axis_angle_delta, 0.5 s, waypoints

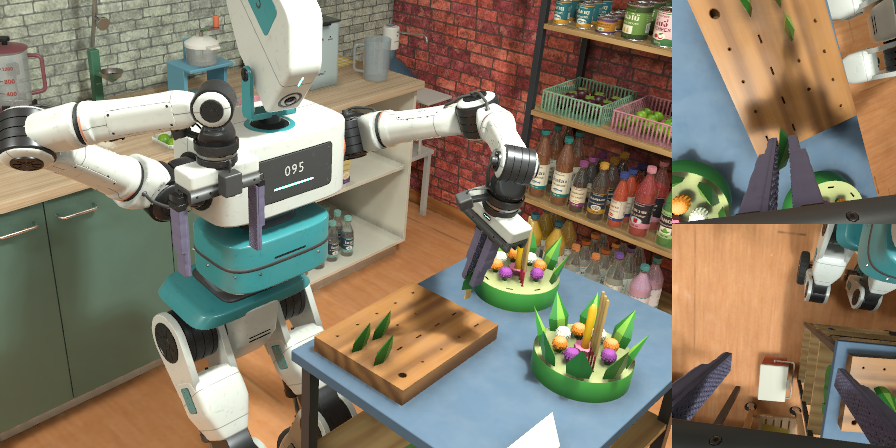R 303 -277 1107, 0 0 -100, 0 100 0, 128. L 492 156 992, -25 3 -97, -96 14 25, 12. Base. Camera 1262 -897 1752, -66 60 -46, 66 75 3

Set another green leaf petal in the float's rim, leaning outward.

right position: 0.0 0.0 0.0; rotation: -1.00 -0.09 -0.01 0.1
left position: 2.2 19.0 -1.1; rotation: 0.00 0.00 -1.00 11.7; gripper: 0.0
base: 0.0 0.0 0.0
